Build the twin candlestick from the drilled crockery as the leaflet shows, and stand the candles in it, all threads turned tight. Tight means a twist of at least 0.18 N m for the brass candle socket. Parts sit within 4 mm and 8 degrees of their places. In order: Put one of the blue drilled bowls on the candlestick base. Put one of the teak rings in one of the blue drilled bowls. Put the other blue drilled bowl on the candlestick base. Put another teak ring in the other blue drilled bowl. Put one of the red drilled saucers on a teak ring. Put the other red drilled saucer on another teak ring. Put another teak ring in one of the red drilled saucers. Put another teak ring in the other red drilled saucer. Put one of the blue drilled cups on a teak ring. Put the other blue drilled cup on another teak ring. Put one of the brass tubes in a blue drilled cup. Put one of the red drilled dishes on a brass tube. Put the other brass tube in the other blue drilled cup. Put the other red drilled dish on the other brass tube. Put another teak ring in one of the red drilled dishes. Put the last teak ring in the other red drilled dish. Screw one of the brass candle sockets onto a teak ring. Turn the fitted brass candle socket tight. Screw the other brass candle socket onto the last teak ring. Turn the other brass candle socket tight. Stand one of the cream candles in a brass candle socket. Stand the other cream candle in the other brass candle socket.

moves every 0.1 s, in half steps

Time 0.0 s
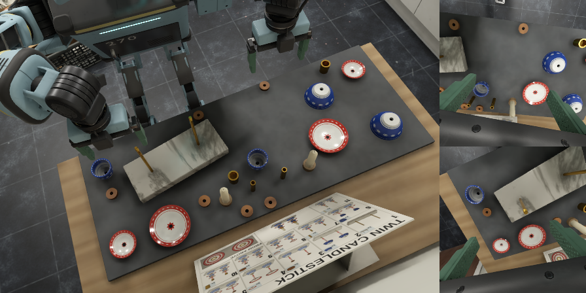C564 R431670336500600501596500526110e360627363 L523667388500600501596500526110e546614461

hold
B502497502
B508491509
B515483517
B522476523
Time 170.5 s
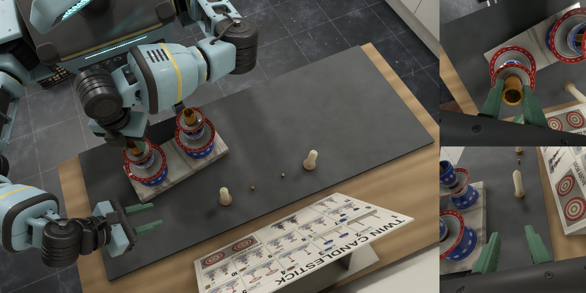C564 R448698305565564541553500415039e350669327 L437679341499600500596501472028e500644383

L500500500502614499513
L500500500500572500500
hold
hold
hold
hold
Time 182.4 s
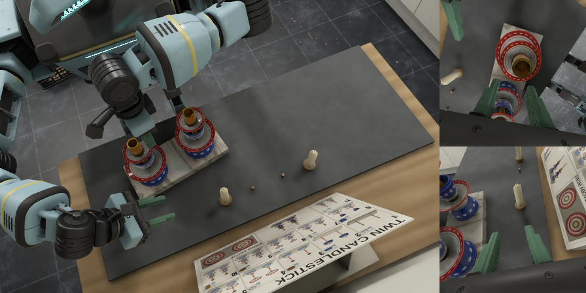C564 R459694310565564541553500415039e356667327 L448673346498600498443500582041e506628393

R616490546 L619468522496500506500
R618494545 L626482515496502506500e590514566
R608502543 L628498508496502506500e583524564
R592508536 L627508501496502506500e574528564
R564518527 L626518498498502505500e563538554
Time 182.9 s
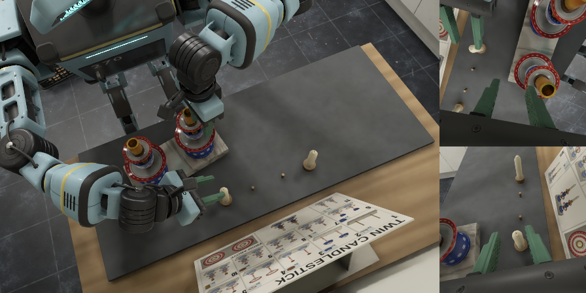C564 R487694321564564541553501415039e381666332 L482671348491599494444500583041e529633410

R536524517 L628524493498500505500e555540552
R514518507 L625530491496500506500e547538547
L624534490496502506497
L624540490497502503500
R500500500 L622544490497502503500
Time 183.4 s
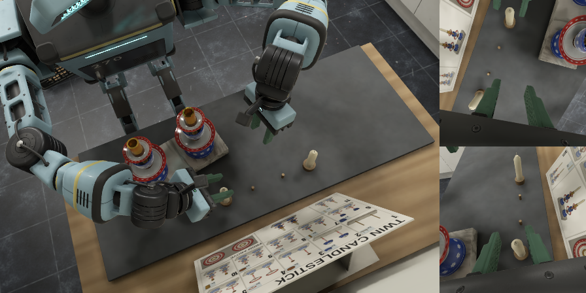C564 R490697322565564541553500415039e385667334 L515680346486599491446500584038e542644422

L620548489
L616552491
R500500500 L605554491
L588556492499502498500e504518498
L559550494
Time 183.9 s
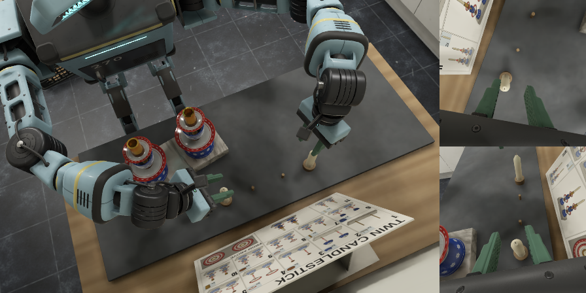C564 R490698322565564541553500415039e385667334 L543695344485598491447500585038e545652425

L534538498
L513520499
L504508500
hold
hold
R502512499 L497510499
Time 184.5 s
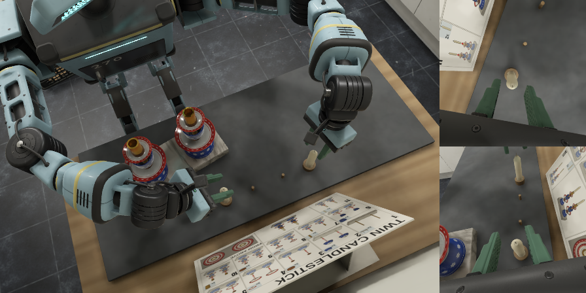C564 R490697322565564541553500415039e385668334 L546698344486599490447500585038e545654425

R502526499 L497524499
R501540497 L499538498
R499544498 L500544500
R500548500 L500546500
R500546500 L500544500
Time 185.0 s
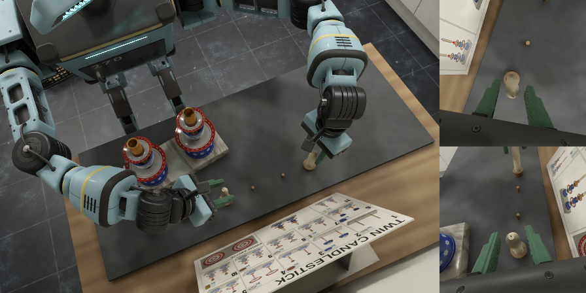C564 R490707322565564541553500415039e386673334 L546708344486599491446500584038e546658425

R500542500 L500540500
R500532500 L500532500
R500522500 L500520500
R500512500 L500510500
L500504500
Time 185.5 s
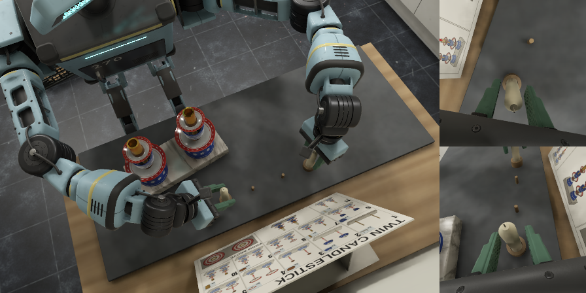C564 R490715322565564541553500415039e386677335 L546715344486599490447500585038e546661426

hold
R500500500500500500461 L500500500500500500462
R500502500
L500502500
hold
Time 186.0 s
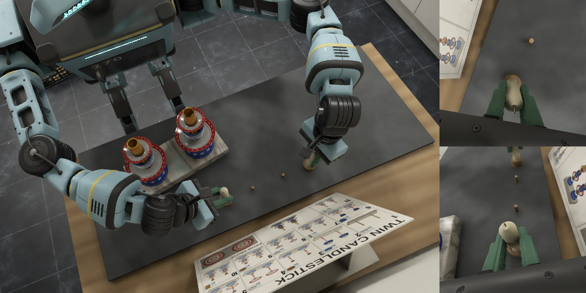C564 R490715322565564541553500415020e386677335 L546715344486599490447500585020e546661426

hold
hold
R500490500 L500492500
R500480500 L500480500
R500466500 L500466500
R498458501 L496460502
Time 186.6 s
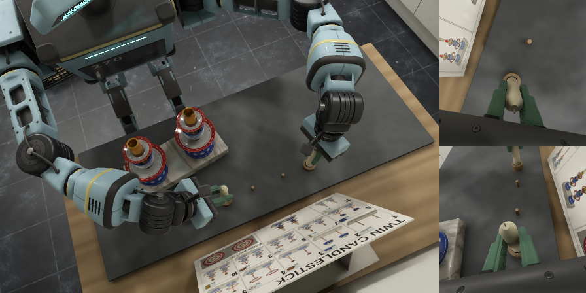C564 R490710322565564541553500415019e386675334 L546711344486599490446501584019e546660426

R493440499 L476446506
R484422498e484454489 L452436514
R461408500e459448481 L428428525
R437408501e429450476 L412426529
R418416507500498500500 L402428531e498464510
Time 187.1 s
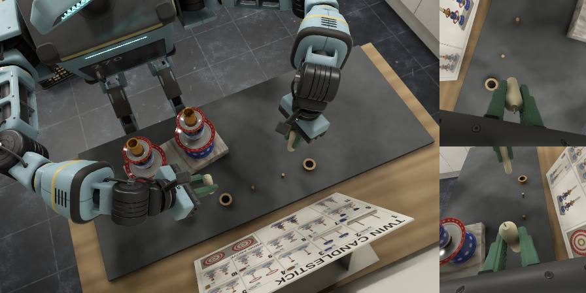C564 R480689322565564540553500415019e377664330 L529693349486599490446501584019e547653429

R409426511 L400432530e494460507
R403436518 L401434532
R398444522 L399438533
R397446525 L397436529
R395450528 L395438528
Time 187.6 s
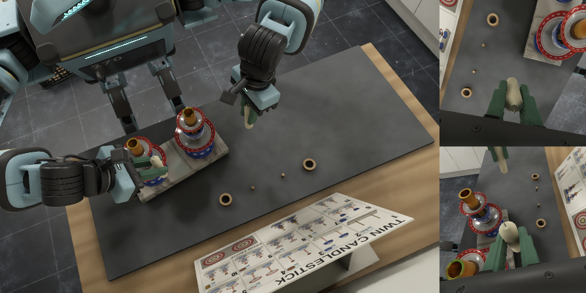C564 R454673327565565540553500415019e350656327 L502675357486599490447501584019e544643429

R394454533 L394440527
R396456537 L394442527e468450470
R407462536 L400450520501500502500e466452471
R420468537 L410458513e465458469
R448476536 L432474504
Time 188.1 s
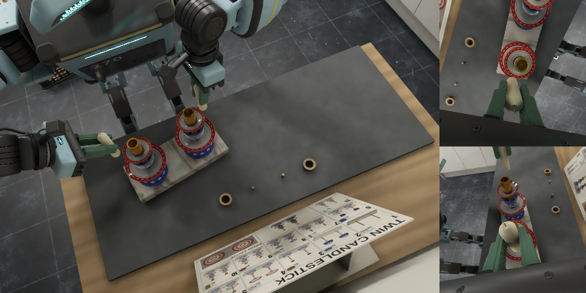C564 R429662337565565540553500415019e325654332 L476662363486599491447500585019e536632421

R476484530 L453488497
R495494518 L478498494
hold
R500500500 L500498500
hold
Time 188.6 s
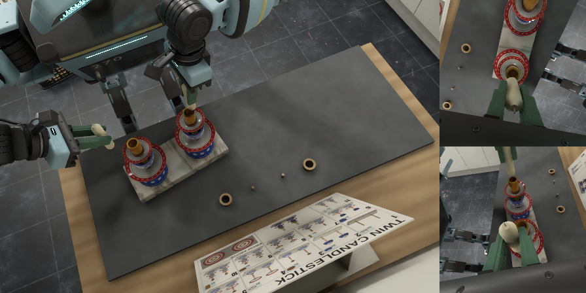C564 R428661340564565541554500416019e322653333 L471661362485599491447500585019e533629418

L500500500
hold
R507500501
R521500504
R536500508
R546500511e533490490
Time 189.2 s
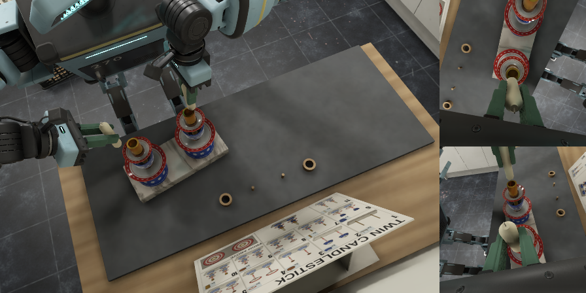C564 R433661341564565541554500416019e326653332 L471661362485599491447500585019e533629418

R543500509e532486493 L495500498
R534500509499500498500 L485500491
R520504506 L483504490
R509506500 L489508494
R502516499 L497516499
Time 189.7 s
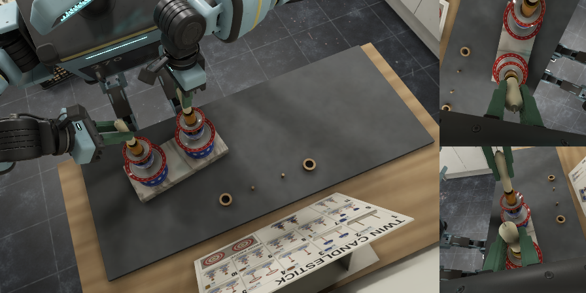C564 R439662342565564541554500416019e332651331 L469663360485599491447500585019e531629415

R500522500 L503522501
R500520500 L500518500
L500510500
hold
hold
hold
